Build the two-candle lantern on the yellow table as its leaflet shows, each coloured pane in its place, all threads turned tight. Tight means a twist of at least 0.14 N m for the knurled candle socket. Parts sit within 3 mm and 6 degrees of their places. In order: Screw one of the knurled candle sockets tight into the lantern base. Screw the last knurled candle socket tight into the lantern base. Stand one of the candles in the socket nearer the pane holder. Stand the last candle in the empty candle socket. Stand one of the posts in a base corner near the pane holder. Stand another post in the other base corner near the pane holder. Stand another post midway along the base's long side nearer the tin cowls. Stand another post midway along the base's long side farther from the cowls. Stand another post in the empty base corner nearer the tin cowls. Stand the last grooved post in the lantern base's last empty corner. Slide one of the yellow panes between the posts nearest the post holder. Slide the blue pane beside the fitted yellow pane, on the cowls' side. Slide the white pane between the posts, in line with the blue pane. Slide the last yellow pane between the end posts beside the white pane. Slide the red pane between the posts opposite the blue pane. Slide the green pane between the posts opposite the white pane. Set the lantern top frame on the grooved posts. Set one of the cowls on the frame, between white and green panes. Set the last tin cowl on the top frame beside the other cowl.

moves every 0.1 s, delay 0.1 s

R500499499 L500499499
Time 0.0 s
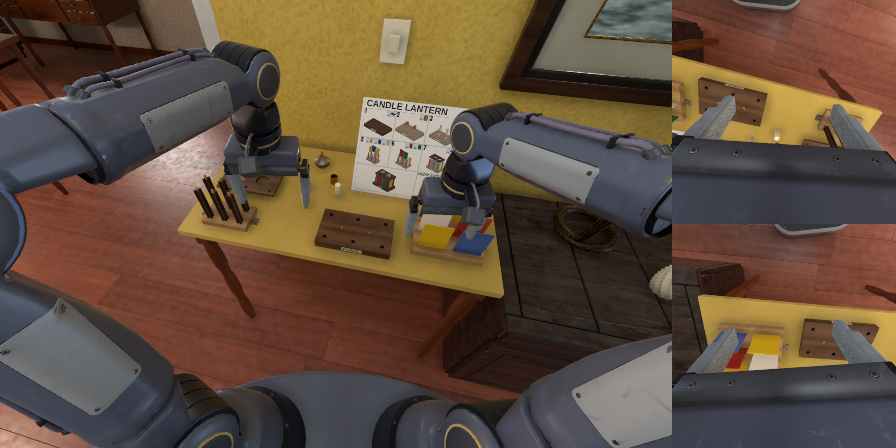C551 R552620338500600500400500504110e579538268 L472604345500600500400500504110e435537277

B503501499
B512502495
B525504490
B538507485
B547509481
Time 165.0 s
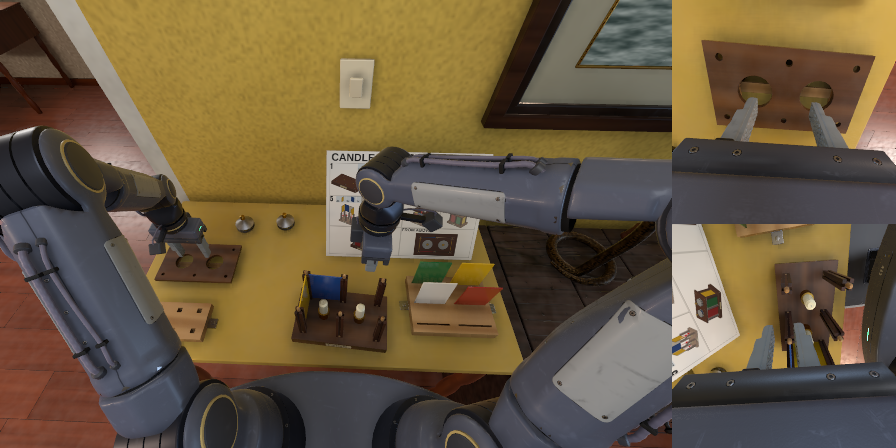C551 R522632328500600501492501400022e575540280 L406669356500600500400500504060e424554305

R564527497499498500500
R560541497500498500500
R554550496501498499500
R541552497
R529549498500499500500
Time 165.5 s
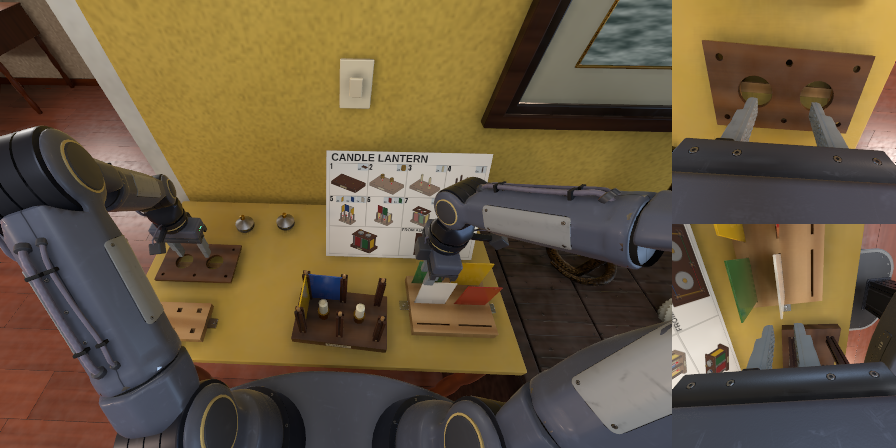C551 R553648327500600500496500400022e583541273 L406669357500600500400500504060e424554305

R515538499
R505524498
R500511499
hold
hold
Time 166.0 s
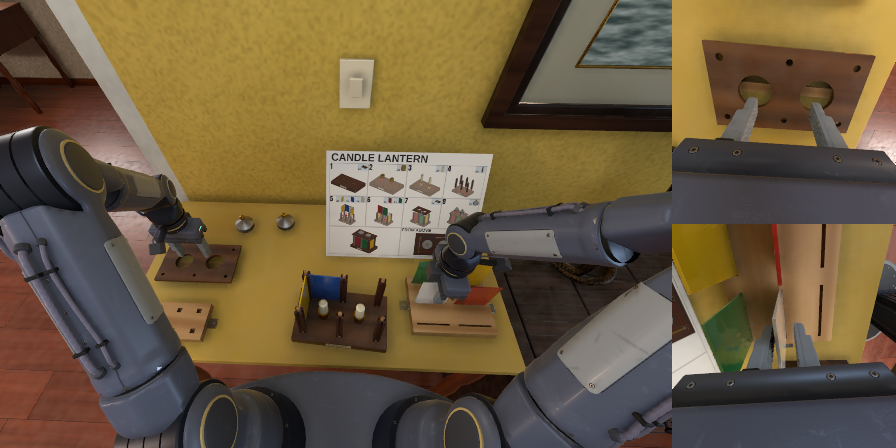C552 R561665327500600500497500400022e586546283 L406669356500600500400500504060e424554304

hold
hold
hold
R499500499
hold
hold
hold
R500499499500500500478
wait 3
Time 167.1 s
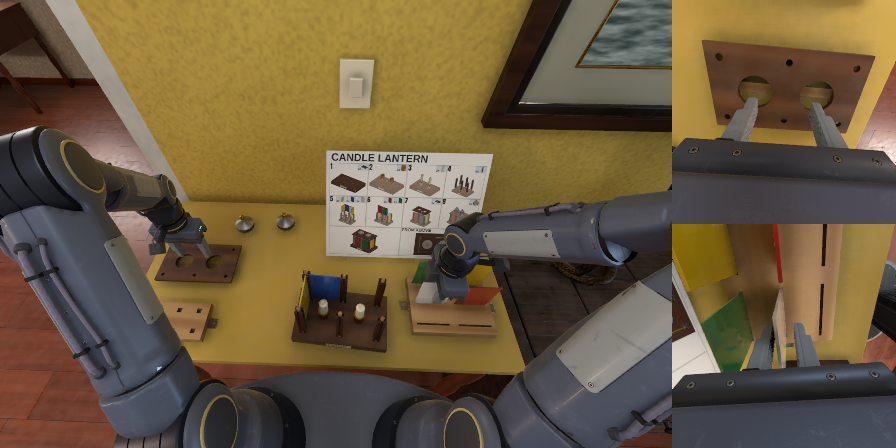C552 R561665327500600500497500400022e586546283 L406669356500600500400500504060e424554305

R501500500
hold
hold
R500500499
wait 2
R500493499
R500485499
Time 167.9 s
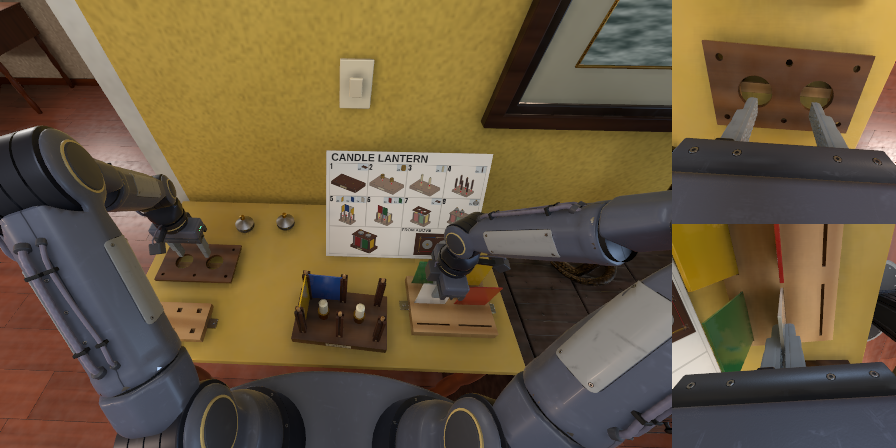C551 R561665327500600500497500400002e586546283 L406669356500600500400500503060e424554305

R500472499
R499460499
R491452502
R481448505500501500500
R469448507500502500500
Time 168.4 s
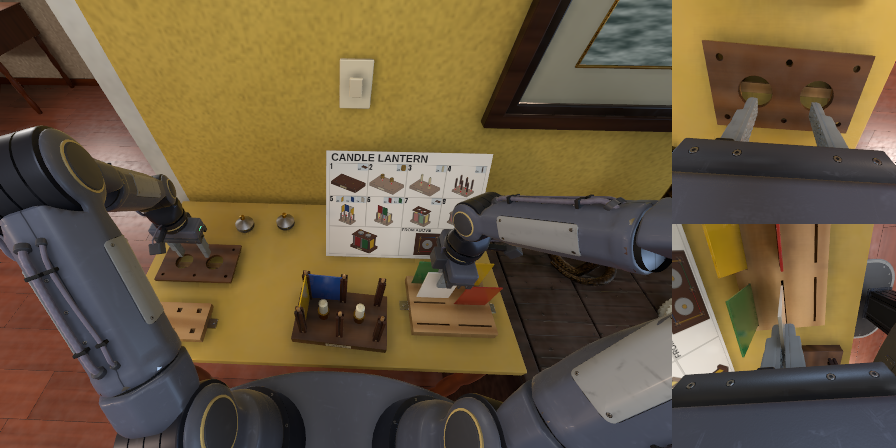C551 R559649327500600500496500400002e585541272 L406669356500600500400500504060e424554305

R460449508500502500500
R451454506500502500500
R445460502500502500500
R445473497500503500500
R448485494
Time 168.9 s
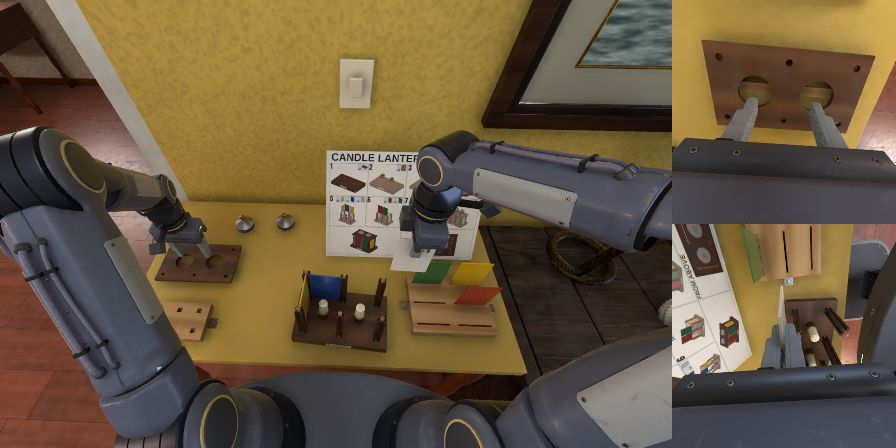C551 R538625330500600501493501400002e580539270 L406669357500600500400500503060e424554305

R458494492500502501500
R466498491500502501500
R480501493
R491503496
R498505498
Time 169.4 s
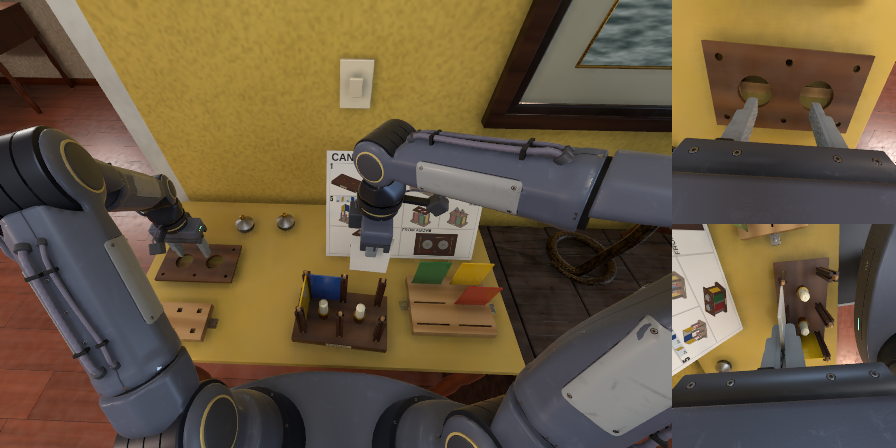C552 R517621327500600500489500401002e574539278 L406669356500600500400500504060e424554305

R500508499e501503507
R501506499
hold
hold
hold
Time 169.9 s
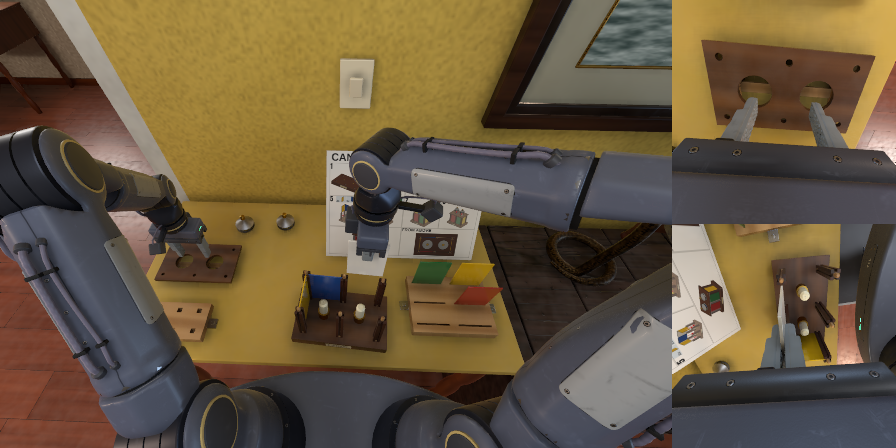C552 R516624327500600500489500401002e574540279 L406669356500600500400500504060e424554304

R500505499
R500511499
R501513499
R501512499
R501511499
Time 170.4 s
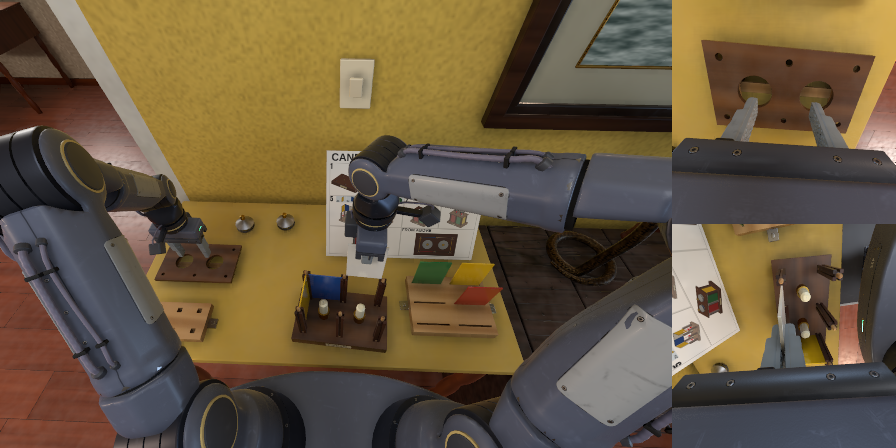C552 R516627327500600500489500401002e574540281 L406669356500600500400500503060e424554304

R501509499
R501505499
hold
hold
R500507499
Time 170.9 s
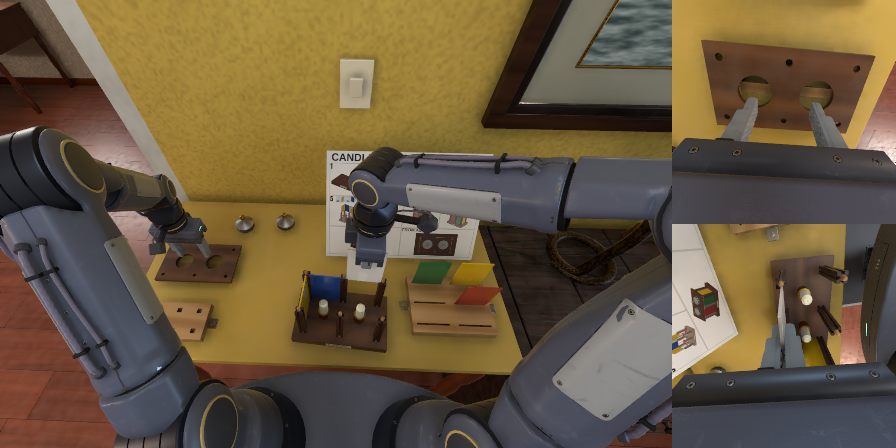C552 R516631327500600500489500401002e573541283 L406669356500600500400500504060e424554304

R500517499
R501530499
R501539499
R501542499
R500541499
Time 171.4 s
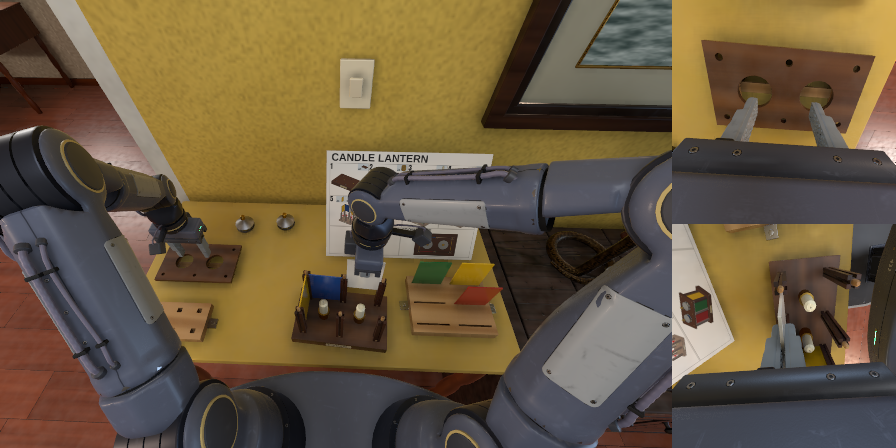C551 R517643327500600500489500401002e571543288 L406669356500600500400500504060e424554305

R500532499
R500522499
R501516499
R501511499
R501506499
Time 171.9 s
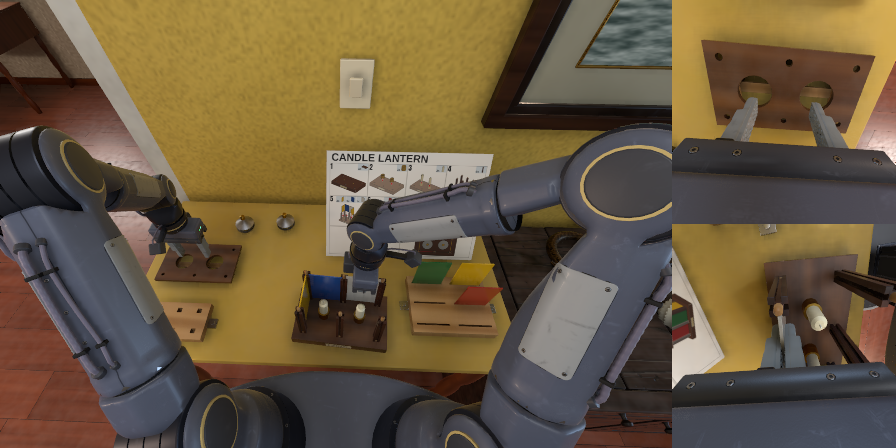C552 R516659327500600500489500401002e567548297 L406669356500600500400500504060e424554304

hold
hold
R501500499500500500520
hold
hold
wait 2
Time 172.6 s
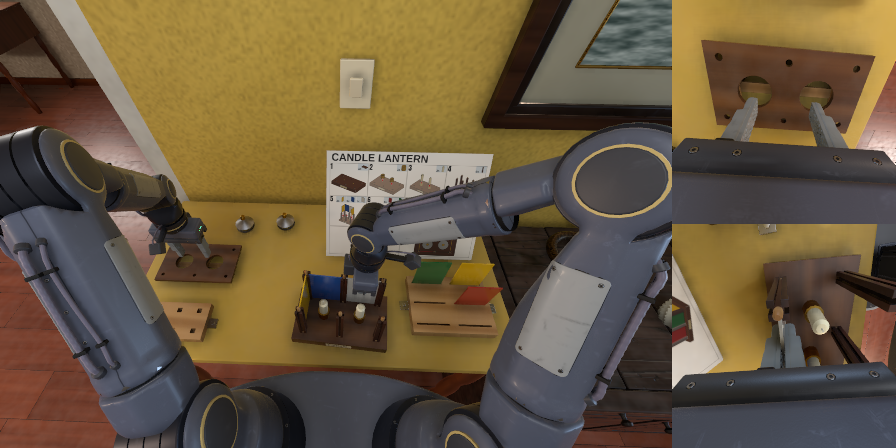C552 R517660327500600500489500401008e567548298 L406669356500600500400500503060e424554305

hold
hold
hold
R500498499
R500492499
